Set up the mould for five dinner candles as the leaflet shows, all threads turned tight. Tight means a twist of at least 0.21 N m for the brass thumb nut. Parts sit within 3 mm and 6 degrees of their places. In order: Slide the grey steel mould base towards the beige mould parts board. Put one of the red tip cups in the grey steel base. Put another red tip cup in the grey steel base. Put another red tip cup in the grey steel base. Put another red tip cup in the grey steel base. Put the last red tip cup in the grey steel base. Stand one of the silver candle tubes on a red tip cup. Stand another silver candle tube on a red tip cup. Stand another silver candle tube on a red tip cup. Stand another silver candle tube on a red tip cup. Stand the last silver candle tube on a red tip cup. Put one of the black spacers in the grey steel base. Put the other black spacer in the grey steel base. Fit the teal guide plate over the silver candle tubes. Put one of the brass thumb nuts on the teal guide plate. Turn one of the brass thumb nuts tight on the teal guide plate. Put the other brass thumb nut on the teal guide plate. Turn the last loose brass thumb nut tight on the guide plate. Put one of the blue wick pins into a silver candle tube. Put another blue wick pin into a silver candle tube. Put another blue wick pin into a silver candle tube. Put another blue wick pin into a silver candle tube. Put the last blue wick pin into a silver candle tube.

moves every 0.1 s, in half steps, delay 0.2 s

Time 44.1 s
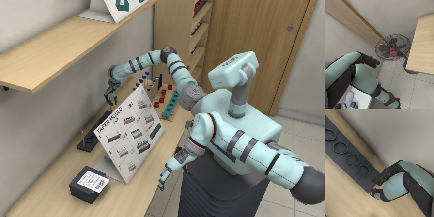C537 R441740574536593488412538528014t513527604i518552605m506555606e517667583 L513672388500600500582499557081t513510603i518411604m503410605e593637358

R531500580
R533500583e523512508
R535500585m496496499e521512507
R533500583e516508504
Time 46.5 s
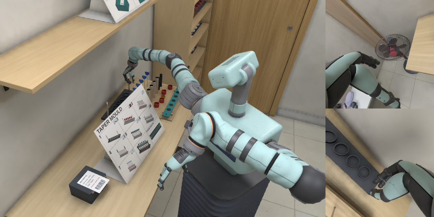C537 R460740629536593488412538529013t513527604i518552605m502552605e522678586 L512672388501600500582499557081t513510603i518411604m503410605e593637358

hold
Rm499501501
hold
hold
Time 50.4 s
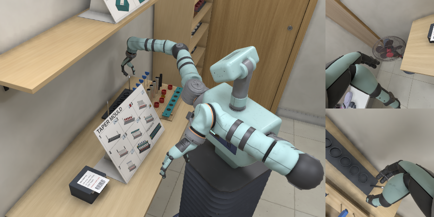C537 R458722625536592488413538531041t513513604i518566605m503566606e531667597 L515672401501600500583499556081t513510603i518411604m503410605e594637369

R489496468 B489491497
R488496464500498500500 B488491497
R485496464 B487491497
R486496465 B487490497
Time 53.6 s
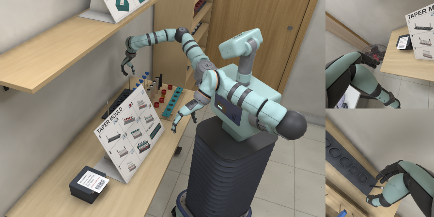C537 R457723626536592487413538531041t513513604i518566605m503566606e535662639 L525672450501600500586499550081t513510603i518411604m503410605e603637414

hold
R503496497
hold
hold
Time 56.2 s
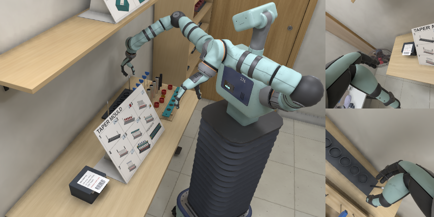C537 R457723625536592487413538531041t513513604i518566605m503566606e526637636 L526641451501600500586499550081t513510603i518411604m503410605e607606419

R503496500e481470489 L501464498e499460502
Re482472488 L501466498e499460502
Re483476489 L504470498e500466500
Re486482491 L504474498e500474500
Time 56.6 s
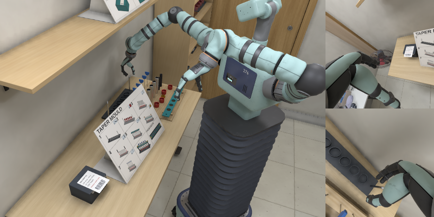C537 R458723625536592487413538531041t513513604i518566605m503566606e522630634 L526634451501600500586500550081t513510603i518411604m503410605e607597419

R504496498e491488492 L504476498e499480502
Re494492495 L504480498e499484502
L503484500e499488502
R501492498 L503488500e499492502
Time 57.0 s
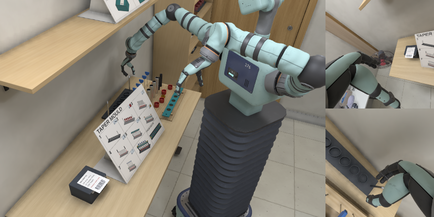C537 R458723625536592488413538531041t513513604i518566605m503566606e520627632 L526629450501600500586499550081t513510603i518411604m503410605e608592419

R503494500
hold
hold
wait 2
Re503506505
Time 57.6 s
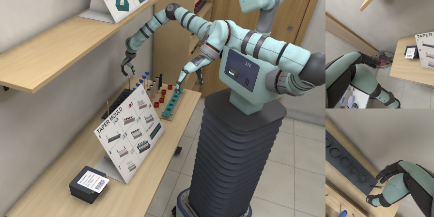C537 R458723625536592487413538531041t513513604i518566605m503566606e520626632 L526628450501600500586499550081t513510603i518411604m503410605e608591420

Re510516513
Re511518515
Re510520513
Re508520512
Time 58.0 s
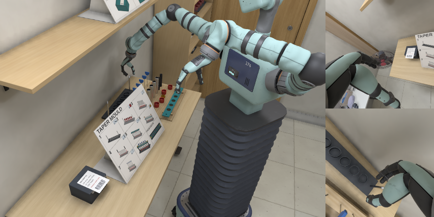C537 R458723625536592488413538531041t513513604i518566605m503566606e521629634 L526628450501600500586499550081t513510603i518411604m503410605e608591420

Re510516510
Re508516509
Re513522513
Re513524513
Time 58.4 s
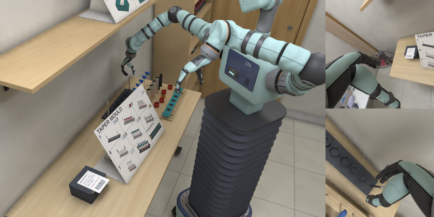C537 R458723625536592488413538531041t513513604i518566605m503566606e523633637 L526628451501600500586499550081t513510603i518411604m503410605e608591420

Re511526512
R503496497e511532512
Re517536514
Re517544514 Le499500502
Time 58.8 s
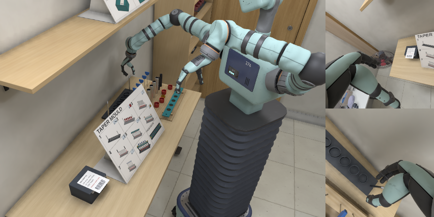C537 R458723625536592488413538531041t513513604i518566605m503566606e526638640 L526628451501600500586499550081t513510603i518411604m503410605e608591419

Re517550511
Re516558508
Re519570505
Re521580499
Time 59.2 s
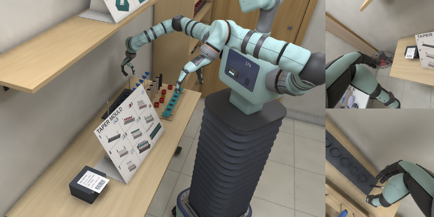C537 R458723625536592488413538531041t513513604i518566605m503566606e531649643 L526628451501600500586500550081t513510603i518411604m503410605e608591420

R501494498e516584490
Re514584480
Re509564479
hold
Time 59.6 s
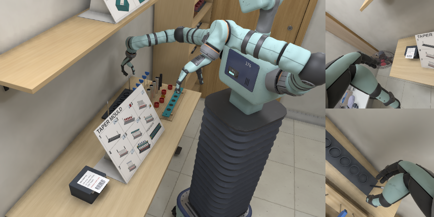C537 R458723625536592487413538531041t513513604i518566605m503566606e535667641 L526628451501600500586500550081t513510603i518411604m503410605e608591420

hold
hold
E509507
E531526
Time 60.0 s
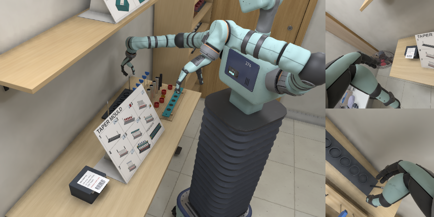C537 R458723625536592487413538531041t513513604i518566605m503566606e535671639 L526628450501600500586499550081t513510603i518411604m503410605e608591420

R503496500 E558549
E574562
E567556
E543536
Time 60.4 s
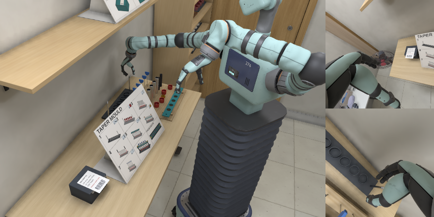C537 R458723625536592487413538531041t513513604i518566605m503566606e535671639 L526628451501600500586500550081t513510603i518411604m503410605e608591420

hold
hold
hold
hold
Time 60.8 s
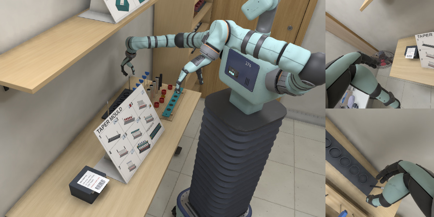C537 R458723625536592487413538531041t513513604i518566605m503566606e535671639 L526628450501600500586499550081t513510603i518411604m503410605e608591420

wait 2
R525486506501506502500
R549474516503514505500
R573470522502522508500e573480545
R592470530503528510500e590480547
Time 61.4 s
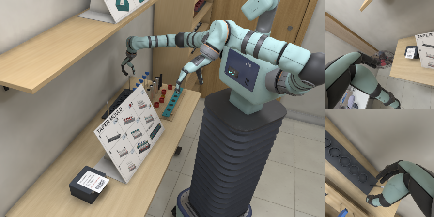C537 R461721626534593487414537534041t513513604i518566605m503566606e540668644 L525628450501600500586499550081t513510603i518411604m503410605e608591420

R601478534506532510500e598482540
R603486533506534510500e602488531
R603492533508534509500e603492521
R601504534510536508500e601500510
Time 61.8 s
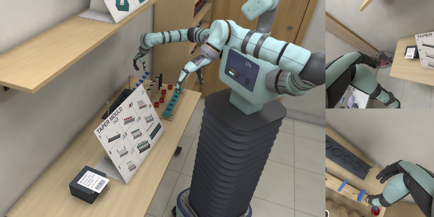C537 R480716633523596484420528554041t513513604i518566605m503566606e562665653 L526628451501600500586500550081t513510603i518411604m503410605e608591420

R596516534510536508500e599508500
R595530532510534508500e598518489
R592546530511534507500e592528479
R583562528511534507500
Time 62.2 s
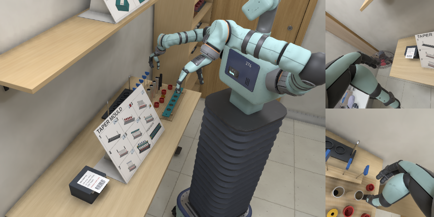C537 R501719641511598486436518575041t513513604i518566605m503566606e585666653 L526628451501600500586499550081t513510603i518411604m503410605e607591420

R570574524513532506500
R555586519512528505500
R537590511511526503500
R524586505511522503500
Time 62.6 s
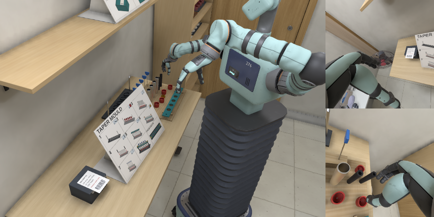C537 R518734647503600493456507590041t513513604i518566605m503566606e600676645 L526628451500600500586500550081t513510603i518411604m503410605e607591420

R513570502508516502500e497542472
R506550499505512501500e492528482
R502524499
hold
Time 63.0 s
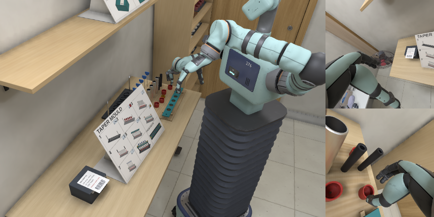C537 R523752649500600499470501595041t513513604i518566605m503566606e600686639 L526628451500600500586500550081t513510603i518411604m503410605e607591420

hold
hold
hold
hold
R500496500
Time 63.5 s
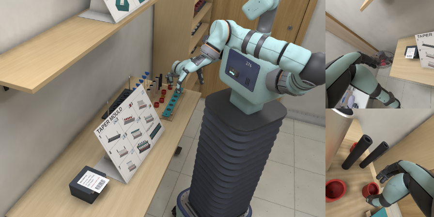C537 R522754649500600500472500596041t513513604i518566605m503566606e600687638 L526628451500600500586500550081t513510603i518411604m503410605e607591420

hold
R500498500
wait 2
R503502498
R503508498
R503510498
R501510497t500503500i500497500m500497500
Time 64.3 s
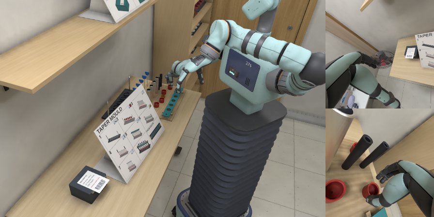C537 R523756649500600500472500596041t513513604i518566605m503566606e600687638 L526628451500600500586500550081t513510603i518411604m503410605e607591420

R501506497t500505500i500495500m500495500
R502502499t500505500i500495500m500494500
Rt500504500i500494500m500494500
Rt500504500i500495500m500494500
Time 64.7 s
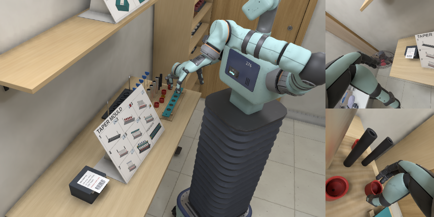C537 R523758649500600500472500596035t513516604i518563605m503563606e599688637 L526628451500600500586500550081t513510603i518411604m503410605e607591420

Ri500494500m500494500
Rt500499500i500499500m500499500
R499486498t500505499i500497499m500499499
R500472500t501511498i500494498m500498498
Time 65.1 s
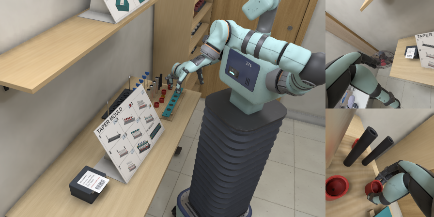C537 R523758649500600500472500596028t513517605i518558606m503557606e599688637 L526628451500600500586500550081t513510603i518411604m503410605e607591420

R502462499t501515497i500492498m500496498
R502460499
R502472499t501514497i499491498m501495499
hold
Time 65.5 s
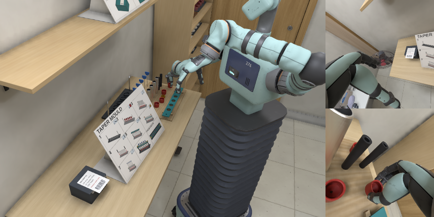C537 R523752649500600500471500596026t513519604i518557605m503557605e601686638 L526628451500600500586500550081t513510603i518411604m503410605e607591420

hold
hold
hold
hold
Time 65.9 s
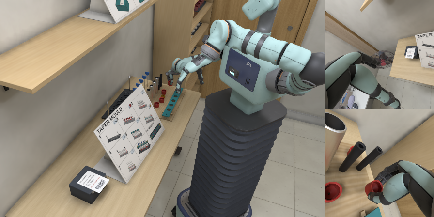C537 R523750649500600500472500596026t513519604i518557605m504557605e601686638 L526628451500600500586500550081t513510603i518411604m503410605e607591420

R501498497
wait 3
R497474499e498492508
R491448496e498486513
R479428492500494500500e490484518
R462416487500484500500e476480523
